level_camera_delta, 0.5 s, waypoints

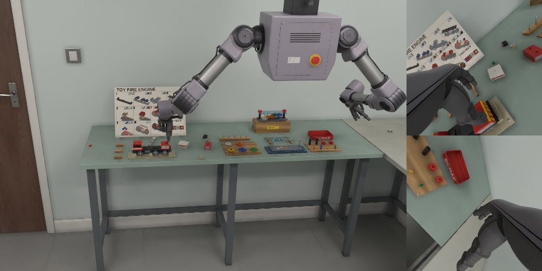R 897 742 2046, 63 76 -15, -14 30 94, 96, tips 15 -12 123, 26 105 124, 5 106 125, -16 106 122, -40 102 103. L -166 835 1953, 0 100 -1, 5 -1 -100, 64, tips 15 -8 124, 24 -86 126, 5 -86 126, -11 -40 66, -27 -38 59. Base. Camera 934, 1 39 92, 100 -2 0

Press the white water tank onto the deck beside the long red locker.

R500500500t500500500i500500500r500500500 L571522589500529499501t500500500i500500500m500500500r500500500l500500500 B500500500
